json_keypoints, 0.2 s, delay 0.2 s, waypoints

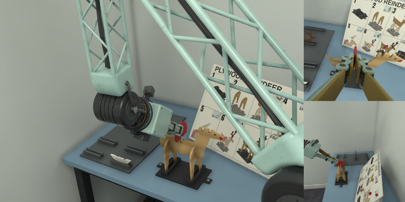R 543 -416 189, 2 -77 -64, -100 -3 0, 4. Camera -16 448 845, 53 -71 -47, -82 -56 -8
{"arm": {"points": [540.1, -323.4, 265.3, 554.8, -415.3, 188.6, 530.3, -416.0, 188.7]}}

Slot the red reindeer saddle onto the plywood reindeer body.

{"arm": {"points": [540.0, -323.4, 261.7, 552.9, -415.4, 185.1, 532.0, -416.1, 185.2]}}
